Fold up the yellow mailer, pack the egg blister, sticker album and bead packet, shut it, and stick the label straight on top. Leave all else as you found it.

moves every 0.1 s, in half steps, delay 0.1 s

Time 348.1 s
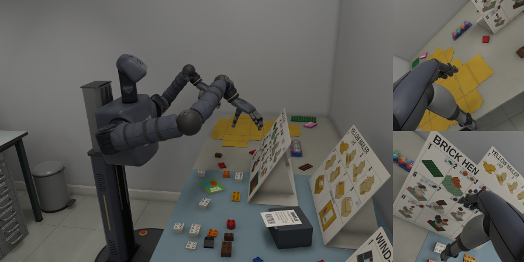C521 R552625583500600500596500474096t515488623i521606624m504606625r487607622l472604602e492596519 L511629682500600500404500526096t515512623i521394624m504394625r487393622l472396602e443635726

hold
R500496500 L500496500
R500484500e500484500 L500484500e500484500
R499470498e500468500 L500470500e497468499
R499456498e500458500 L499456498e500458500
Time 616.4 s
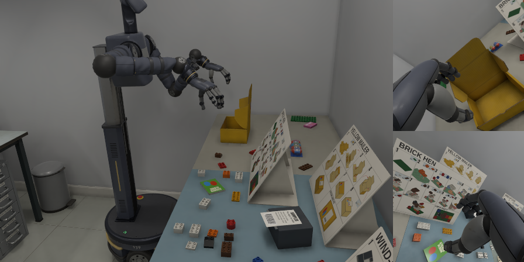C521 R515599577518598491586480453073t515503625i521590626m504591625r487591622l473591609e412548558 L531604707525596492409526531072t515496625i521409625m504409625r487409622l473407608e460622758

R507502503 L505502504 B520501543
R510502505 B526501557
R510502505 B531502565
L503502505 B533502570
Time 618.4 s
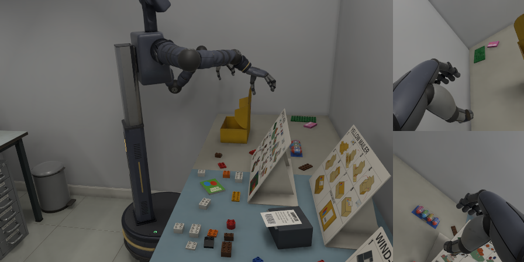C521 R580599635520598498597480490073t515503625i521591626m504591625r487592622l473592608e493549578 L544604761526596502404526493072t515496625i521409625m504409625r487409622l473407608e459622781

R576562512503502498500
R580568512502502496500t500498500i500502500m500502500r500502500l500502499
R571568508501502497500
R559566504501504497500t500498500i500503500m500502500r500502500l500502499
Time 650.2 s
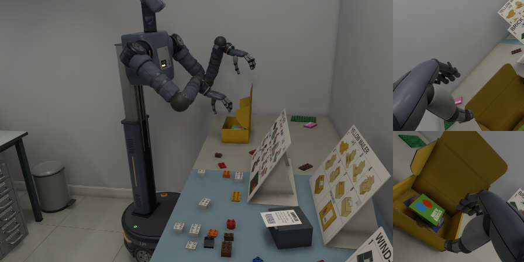C521 R532638685521598497597479486067t515506625i521588625m504588625r487589621l472590609e477602611 L567585705529594481421534551072t515496625i521409625m504409625r487409622l473407608e513613768

R499500498 B500500464
L501500497 B500500457
R499500498 B500500451
L499498498 B500500445
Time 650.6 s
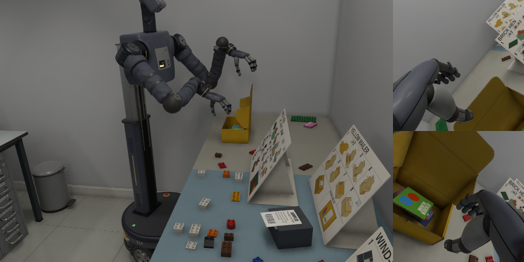C521 R529638674520598495595479476067t515506625i521588625m504588625r487589621l472590609e467602606 L566585691527594479427534559072t515496625i521409625m504409625r487409622l473407608e519613759

B500500439
B500500434
L499500498 B500500430
L499500498 B500500426
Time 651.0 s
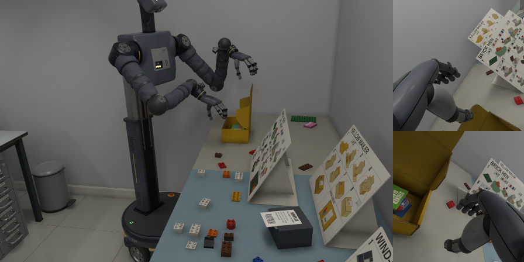C521 R523638656519598492589479459067t515506625i521588625m504588625r487589621l472590609e450602601 L562585666522594474438534571072t515496625i521409625m504409625r487409622l473407608e528613741

B500500423
R497498499 B500500420
B500500418
R499500498 B500500416
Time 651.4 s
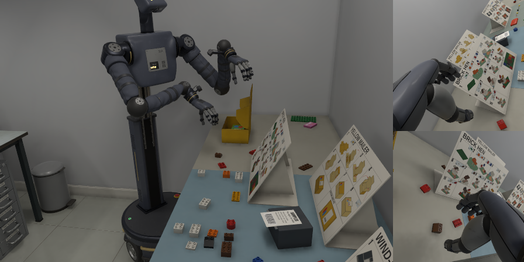C521 R510638635517598488577479440067t515506625i521588625m504588625r487589621l472590609e426602598 L550585636516594470456534583072t515496625i521409625m504409625r487409622l473407608e534613717

B500500415
B500500415
B500500415
B500500416
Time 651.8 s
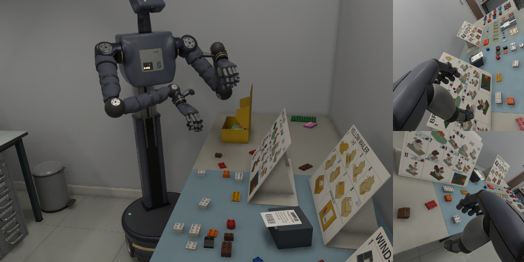C521 R491638616513598484560479423067t515506625i521588625m504588625r487589621l472590609e400602601 L530585607508594467478534591072t515496625i521409625m504409625r487409622l473407608e535613690

B500500418
B500500421
B500500424
B500500427
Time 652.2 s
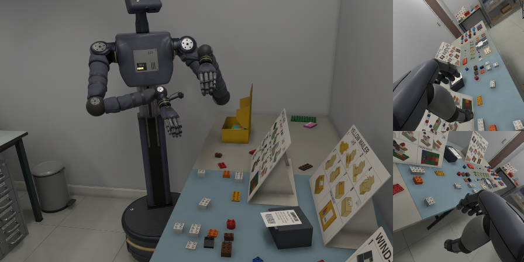C521 R468638603509598481539479410067t515506625i521588625m504588625r487589621l472590609e376602611 L503585584500594466501534594072t515496625i521409625m504409625r487409622l473407608e529613664

B500500431
B500500436
B500500442
R501500502 B500500448
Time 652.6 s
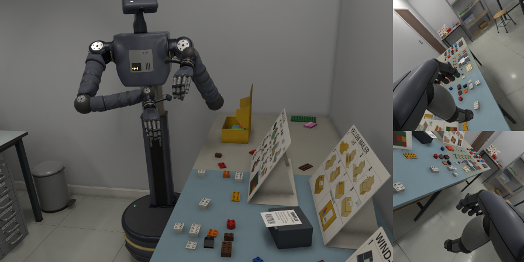C521 R447638597504598480520479404067t515506625i521588625m504588625r487589621l472590609e359602623 L477585571493594467521534592072t515496625i521409625m504409625r487409622l473407608e519613643

B500500454
B500500460
B500500467
R503498501 L503500501 B500500474
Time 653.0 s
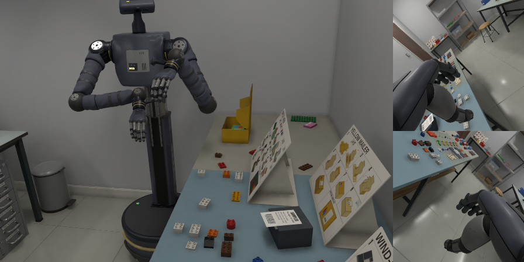C521 R432639595502598479506479402067t515506625i521588625m504588625r487589621l472590609e348602634 L458585565488594468533534588072t515496625i521409625m504409625r487409622l473407608e509613631

B500500481
B500500488
L503500501 B499500495
B490500500
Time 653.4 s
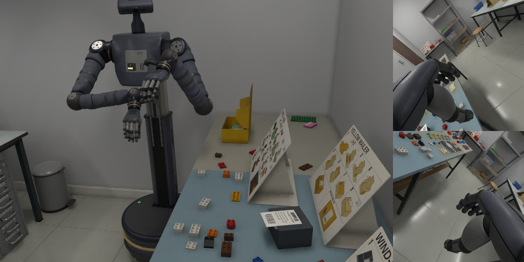C521 R425638595500598479500479402067t515506625i521588625m504588625r487589621l472590609e344602639 L450585563486594469539534586072t515496625i521409625m504409625r487409622l473407608e505613626

B475500501
B460500501
B450500501
B446500502
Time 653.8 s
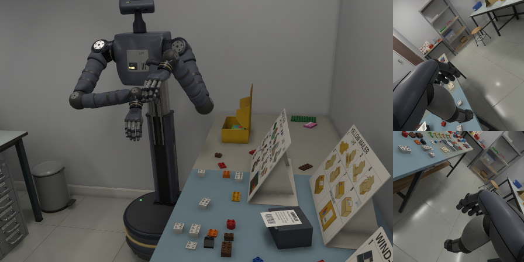C521 R427639603500598480500480402067t515506625i521588625m504588625r487589621l472590609e347602648 L452586571486594470539533586072t515496625i521409625m504409625r487409622l473407608e507613635

B449500501
B459500501
B473500501
hold
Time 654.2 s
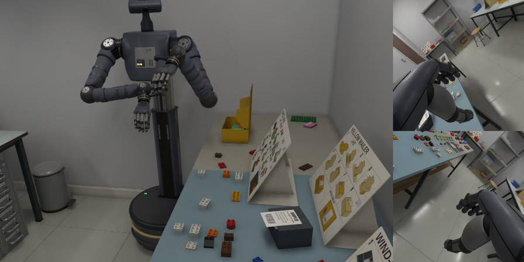C521 R433638626500598479500479402067t515506625i521588625m504588625r487589621l472590609e352602668 L458585595486594468539535585072t515496625i521409625m504409625r487409622l473407608e513613656

B498500508
B501500520
R501502497 L502500499 B501500535
B501500548
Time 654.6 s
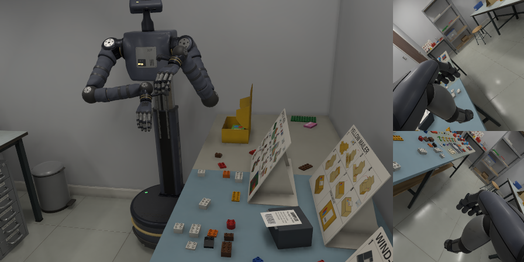C521 R436639627501598479503479402067t515506625i521588625m504588625r487589621l472590609e354602669 L462586596487594469536534587072t515496625i521409625m504409625r487409622l473407608e515613661

R508498505 B500500559
L504500502500498500500 B499500566
B500500572
L500500500 B500500575
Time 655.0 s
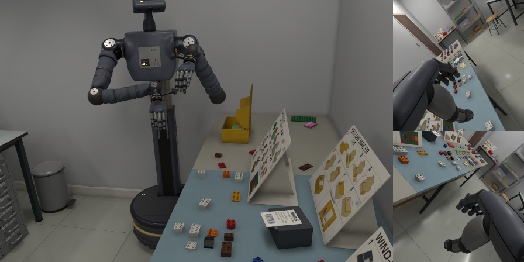C521 R454638630504598480519479404067t515506625i521588625m504588625r487589621l472590609e367602656 L485585604492594467521534592072t515496625i521409625m504409625r487409622l473407608e526613675

B500500575
B500500572
B500500567
B500500559
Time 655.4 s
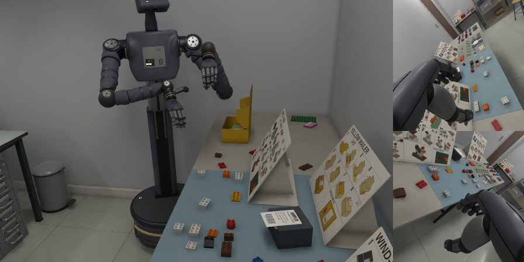C521 R477638636508598481540479411067t515506625i521588625m504588625r487589621l472590609e385602643 L513585618500594466500534594072t515496625i521409625m504409625r487409622l473407608e537613697

B500500549
L496500498 B500500537
R497500499 B500500523
R496500498 B500500509
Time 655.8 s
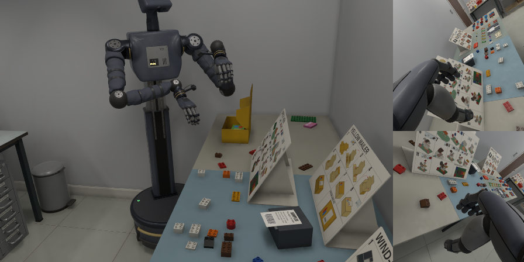C521 R491638644511598483553479418067t515506625i521588625m504588625r487589621l472590609e400602637 L529585631505594466486534593072t515496625i521409625m504409625r487409622l473407608e541613713

L496498498
hold
hold
hold
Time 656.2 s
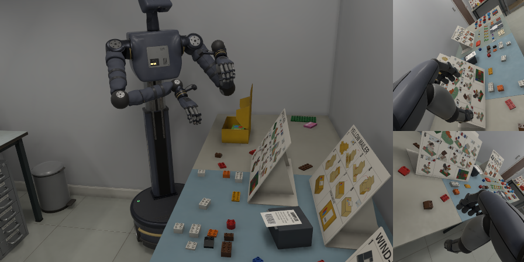C521 R492638645512598483554479418067t515506625i521588625m504588625r487589621l472590609e401602636 L531585632506594467484534593072t515496625i521409625m504409625r487409622l473407608e542613714

hold
R477486481 L519500512490498506500
R450472461 L538502523477496512500
R432462448e423470467 L550502535471494513500
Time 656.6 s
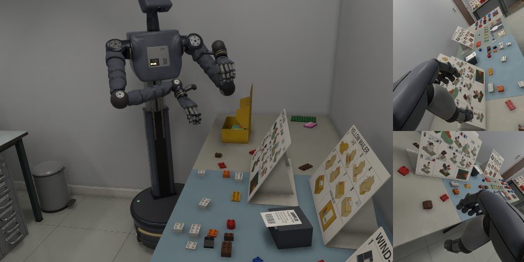C521 R491637643512598483554479418067t515506625i521588625m504588625r487589621l472590609e399602635 L532585633504593464483536592072t515496625i521409625m504409625r487409622l473407608e541614717

R427460446499498498500e414462468 L557502542471492513500t500501500
R425458443e409458474 L562502544473490514500
R424458441e407456482 L566502542477490512500
R423456440498500501500e405452488 L572500545484488508500
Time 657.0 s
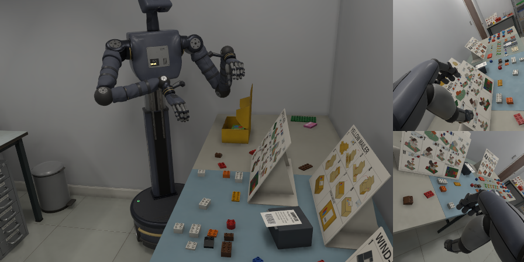C521 R475629632513598482554478419067t515506625i521588625m504588625r487589621l472590609e381595629 L544585640497584445474552581073t515497625i521409625m504409625r487409622l473407608e535621735

R423458440e405448495 L581498551492486503500m500499500r500499500l500499500
R424458441499498498500e404446505 L587496557502486499500
R426458442e404446512 L589496556510486496500
R426458442e410444518 L588494554517486494500
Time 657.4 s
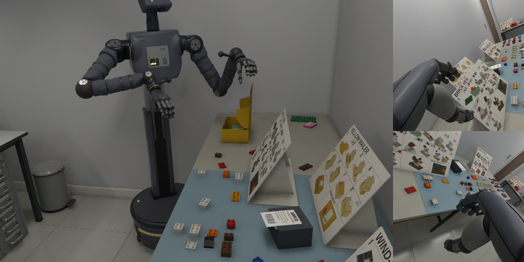C521 R459620619513597481555477420067t515506625i521588625m504588625r487589621l472590609e360584628 L561585651500580439465557574073t515497625i521409625m504409625r487408622l473407608e533621746

R425456440498500501500 L586494555526486493500t500501500
R423458440 L586494555531486493500
R425458443499500498500 L588494554532486492500
R431462446 L588494554532486492500
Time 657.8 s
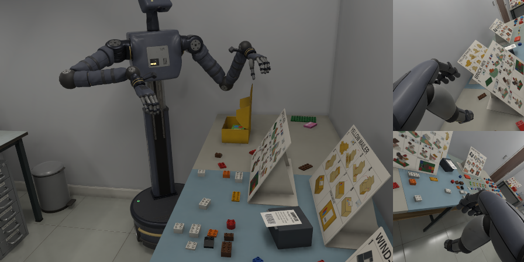C521 R443611606513597481555477420067t515506625i521588625m504588625r487589621l472590609e341572634 L580584663510588454460546579074t515498625i521409625m504408625r487408622l473408608e545613752

R442468456 L586496552532486494500i500499500
R467480473 L586500552530486495500
R489492490 L589502553526486496500
L590506555524486497500
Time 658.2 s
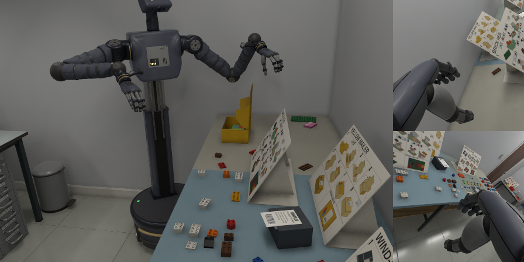C521 R431604597514597481555476420067t515506625i521588625m504588625r487589621l472590609e330564640 L599583675517596477453528584075t515498625i521408625m504408625r487408622l473408608e555601756

L589508553521488499500t500501500
L588508554516490499500
L588510554513492499500
L588514554511492498500
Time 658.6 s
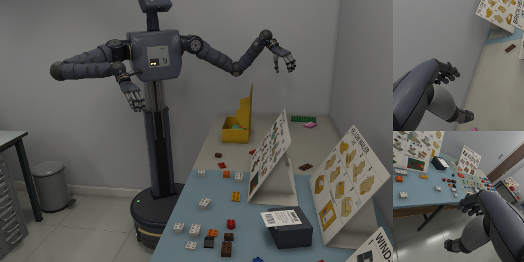C521 R431604597514597480555476420067t515506625i521588625m504588625r487589621l472590609e330564641 L619585688519598493446516583075t515499625i521408625m504408625r487408622l473408608e560592759

L589516556506492499500m500499500r500499500l499498499
L589516556504494500500
L588518554504494500500
L588520554503494498500
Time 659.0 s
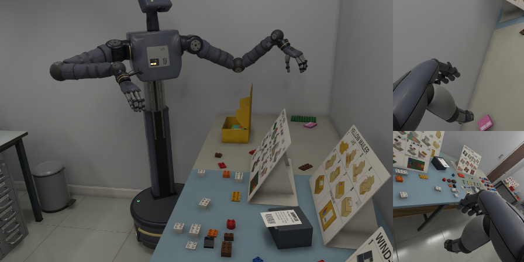C521 R431604597514597481555476420067t515506625i521588625m504588625r487589621l472590609e330564641 L638588700519598500442511580076t515499625i521408625m504408625r487407622l473409608e564586759

L588522554503492498500i500499500
L586522552509490499500
L583522550513490499500t500501500m500499500r500499500
L572520545515488498500
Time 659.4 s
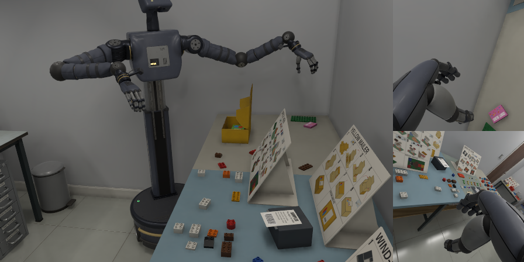C521 R431604597514597480555476420067t515506625i521588625m504588625r487589621l472590609e330564641 L657593712518598505437508577076t515499625i521407626m504407625r487407622l473409609e568577758

R500500500500498500500 L560520536517488497500
L540512527514490496500
L519504512
hold
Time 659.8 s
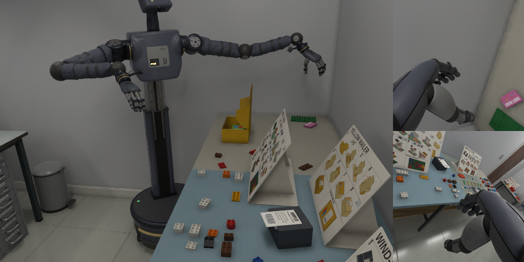C521 R431604597514597481556476421067t515506625i521588625m504588625r487589621l472590609e330564641 L670597721518597517431500573078t515500625i521407626m504407625r487406622l473409609e572565754

hold
L500500500
R500502500 L500502500
R500510500e499504498 L499508498e499508503
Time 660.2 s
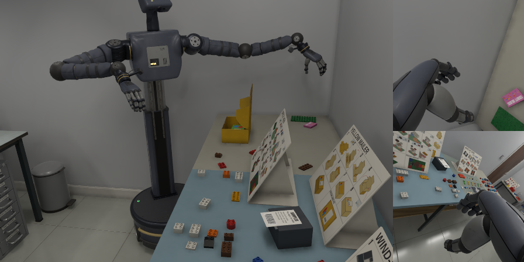C521 R431604597514597481556476421067t515506625i521588625m504588625r487589621l472590609e330564641 L670597721519597518431500572078t515500625i521407626m504407625r487406622l473409609e573565753

R500520500e499514498 L499518498e501518502
R499526498e500526500 L500528500e500528500
R500534500e500536500 L500534500e500536500
R500544500e500544500 L500544500e500544500
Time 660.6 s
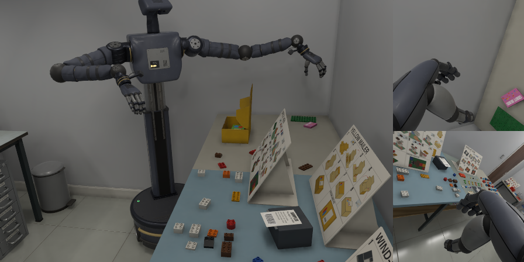C521 R431608597514597481556476421067t515506625i521588625m504588625r487589621l472590609e330567640 L670601721519597518431500572078t515500625i521407626m504407625r487406622l473409609e573569754

R500552500e500548500 L500552500e500550500
R500556500e500550500 L500554500e498550501
R500552500e500550500 L500552500e498550501
R500548500e500548500 L500548500e500548500
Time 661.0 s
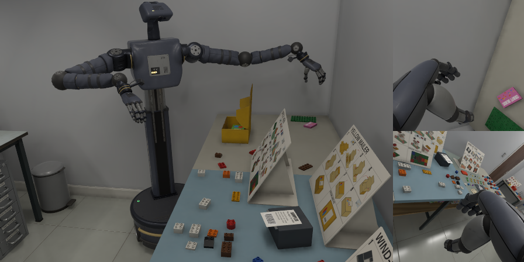C521 R431619597514597481556476421067t515506625i521588625m504588625r487589621l472590609e330577641 L671612721519597518431500572078t515500625i521407626m504407625r487406622l473409609e572579754

R498544501e500546500 L500544500e500546500
R498544501e500546500 L500544500e500546500
R500544500e500544500 L498544501e500546500
R500542500e500542500 L498540501e500542500
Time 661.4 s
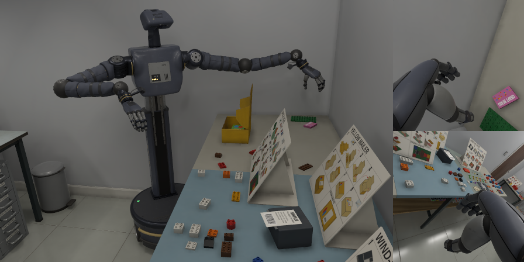C521 R431629597514597481556476421067t515506625i521588625m504588625r487589621l472590609e330587641 L671622721519597518431500572078t515500625i521407626m504407625r487406622l473409609e572589753

R500540500e500540500 L500538500e500538500
R498542501e500540500 L500540500e500540500
R498544501e500542500 L500544500e500544500
R500544500e500544500 L500544500e500544500
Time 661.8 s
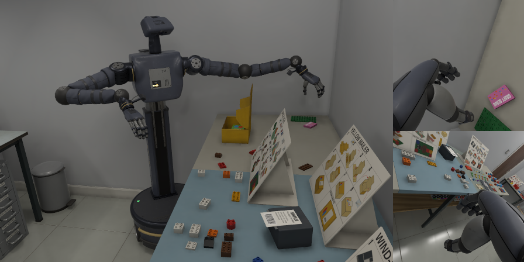C521 R431638597514597481556476421067t515506625i521588625m504588625r487589621l472590609e330596641 L671631721519597518431500572078t515500625i521407626m504407625r487406622l473409609e572598753

R500540500e502544499 L500540500e500542500
R500542500e502544499 L500542500e500544500
R500546500e500546500 L499546498e500546500
R500544500e500544500 L499544498e500544500
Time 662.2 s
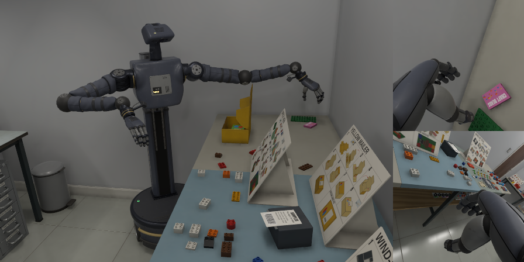C521 R431647597514597481556476421067t515506625i521588625m504588625r487589621l472590609e330606641 L671640721519597518431500572078t515500625i521407626m504407625r487406622l473409609e572608753

R500540500e500542500 L500540500e500542500
R500542500e500544500 L498542501e500544500
R500542500e500542500 L498542501e498542501
R500538500e500538500 L500538500e500538500
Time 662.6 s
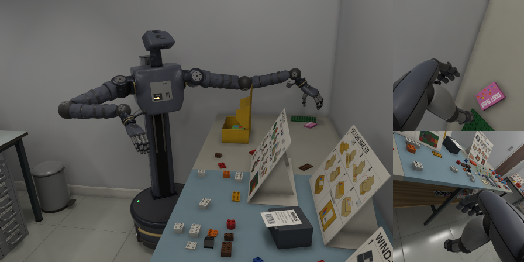C521 R431657597514597481556476421067t515506625i521588625m504588625r487589621l472590609e330615641 L670650721519597518431500572078t515500625i521407626m504407625r487406622l473409609e572617753

R500536500e500538500 L501536502e500536500
R498532501e500536500 L500532500e500536500
R498526501e499532498 L500524500e501530502
R500516500 L500514500e500520500
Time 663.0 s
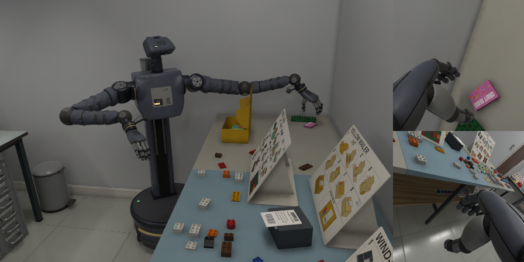C521 R431664597514597481556476421067t515506625i521588625m504588625r487589621l472590609e330624641 L670658721519597518431500572078t515500625i521407626m504407625r487406622l473409609e572625753

hold
R500500500
hold
hold
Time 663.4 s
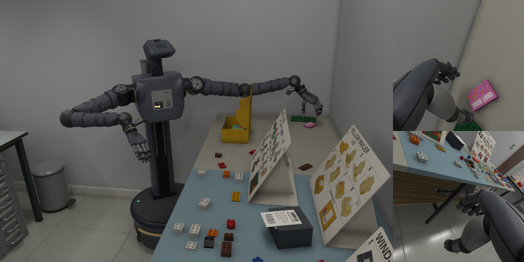C521 R431666597514597481556476421067t515506625i521588625m504588625r487589621l472590609e330626640 L671659721519597518431500572078t515500625i521407626m504407625r487406622l473409609e573628753

L500506500
L500530500
L500558500
L500570500
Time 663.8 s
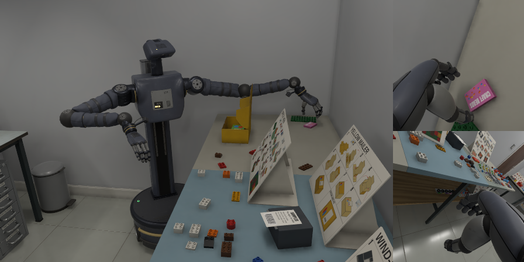C521 R431666597514597481556476421067t515506625i521588625m504588625r487589621l472590609e330626640 L670664721519597518431500572078t515500625i521407626m504407625r487406622l473409609e572629753

L500566500500498500500
L500554500
L500542500
L500522500
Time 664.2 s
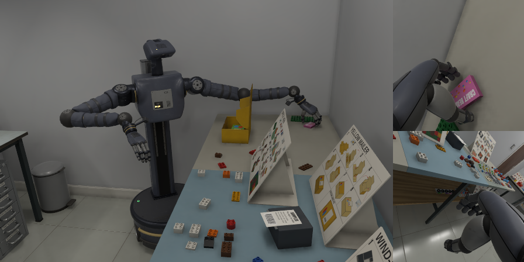C521 R431666597514597481556476421067t515506625i521588625m504588625r487589621l472590609e330626640 L671677721518597518430500572078t515500625i521407626m504407625r487406622l473409609e571635752

hold
hold
Lt500498500i500504500m500504500r500504500l500504501
Lt500490500i500512500m500512500r500512500l500512501
Lm500512500r500512500
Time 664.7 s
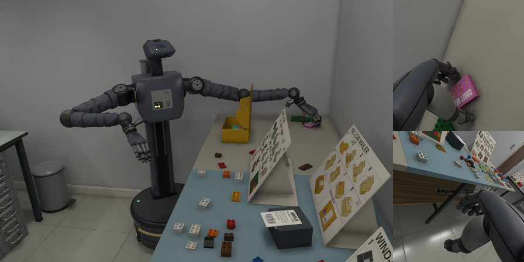C521 R431666597514597481556476421067t515506625i521588625m504588625r487589621l472590609e330626640 L671678721519597518430500572077t515500625i521407625m504407625r487407622l473411609e571636752

Lt500490500i501512500m500512500r500512500
L499504503t500491500i501512500m500511500r500511500l499500499
Lt500491500i501511500m500505500r500505500l499502499
Lt500492500i500505500m500505500r500504500l500503500
